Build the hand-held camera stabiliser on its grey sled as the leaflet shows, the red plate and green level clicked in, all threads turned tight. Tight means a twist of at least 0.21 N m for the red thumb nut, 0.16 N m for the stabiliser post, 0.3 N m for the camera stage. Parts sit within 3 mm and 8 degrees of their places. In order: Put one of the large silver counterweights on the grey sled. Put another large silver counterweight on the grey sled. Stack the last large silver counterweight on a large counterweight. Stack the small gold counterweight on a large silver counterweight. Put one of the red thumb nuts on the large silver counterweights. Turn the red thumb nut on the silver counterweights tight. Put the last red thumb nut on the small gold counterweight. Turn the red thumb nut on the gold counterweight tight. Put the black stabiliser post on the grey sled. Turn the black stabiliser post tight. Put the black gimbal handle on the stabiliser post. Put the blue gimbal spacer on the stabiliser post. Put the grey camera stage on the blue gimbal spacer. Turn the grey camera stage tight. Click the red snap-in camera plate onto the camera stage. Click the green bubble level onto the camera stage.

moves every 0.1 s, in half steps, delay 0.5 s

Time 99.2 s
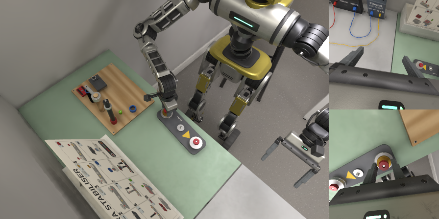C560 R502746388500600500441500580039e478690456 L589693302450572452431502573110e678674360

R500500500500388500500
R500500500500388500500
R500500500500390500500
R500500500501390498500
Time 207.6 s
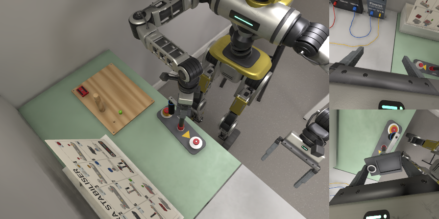C560 R518700369500600500526500597089e479655428 L589693302450572452431502573110e679673360

hold
R500498500
hold
R502492501500478500500
R500478500500436500500
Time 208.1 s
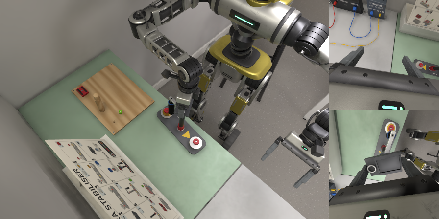C560 R518700369500600500532500595089e479654428 L589693302450572452431501573110e679673360

R500476500500408500500
R500488500500398500500
R500498500500398500500
R500500500500398500500
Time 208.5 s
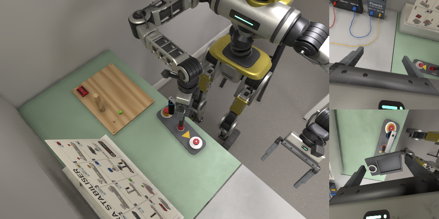C560 R518700369500600500530500595110e479654428 L589693302450572452431501573110e679673360

R500500500500398500500
R500500500500398500500
R500500500500398500500
R500500500500398500500
